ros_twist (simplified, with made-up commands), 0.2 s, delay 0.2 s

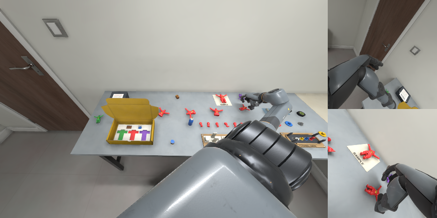R 208 -847 53, -5 -19 -98, 90 -42 3, 23, tips 17 19 108, 26 73 109, 6 44 75, -13 40 67. L 518 313 429, 39 -80 -45, -85 -50 14, 96, tips 17 13 122, 29 -106 123, 6 -107 125, -18 -107 121. Base. Head -35 50. Camera 113 -43 645, 53 -37 -77, -57 -82 0

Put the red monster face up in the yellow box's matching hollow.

right_twist: {linear: {x: -0.003, y: -0.001, z: -0.077}, angular: {x: 0.00, y: 0.00, z: 0.00}}
right_gripper: {position: 0.023}
right_thumb: {thumb_x: 0.000, thumb_y: 0.000, thumb_z: 0.000}
right_index: {index_x: 0.000, index_y: 0.000, index_z: 0.000}
right_middle: {middle_x: 0.000, middle_y: 0.000, middle_z: 0.000}
right_ring: {ring_x: 0.000, ring_y: 0.000, ring_z: 0.000}
left_twist: {linear: {x: 0.000, y: 0.000, z: 0.000}, angular: {x: 0.00, y: 0.00, z: 0.00}}
left_gripper: {position: 0.096}
left_thumb: {thumb_x: 0.000, thumb_y: 0.000, thumb_z: 0.000}
left_index: {index_x: 0.000, index_y: 0.000, index_z: 0.000}
left_middle: {middle_x: 0.000, middle_y: 0.000, middle_z: 0.000}
left_ring: {ring_x: 0.000, ring_y: 0.000, ring_z: 0.000}
cmd_vel: {linear: {x: 0.000, y: 0.000}, angular: {z: 0.00}}
head: {pan: 0.00, tilt: 0.00}
